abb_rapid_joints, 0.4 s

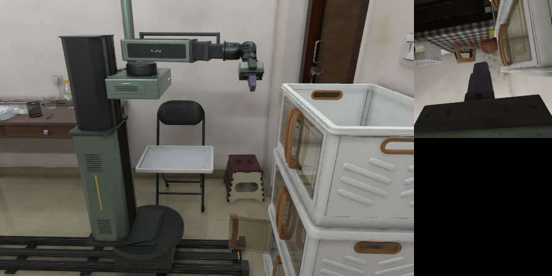R joints 10 46 46 -48 -80 81, 545 -219 1125, 6 -75 -66, 100 7 0, 0. Torso joints 775. Base. Camera 406 -1309 1344, -4 93 -38, 100 4 0
MoveAbsJ [9.5,45.9,45.9,-48.1,-79.7,80.9], vmax, fine, tool0;
g_MoveTo 0.0;
Set_torso [775.1];
Set_base [0.0,0.0,0.0];

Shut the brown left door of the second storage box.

MoveAbsJ [9.2,45.6,45.6,-49.2,-79.7,81.3], vmax, fine, tool0;
Set_torso [727.2];
Set_base [0.2,0.0,0.0];
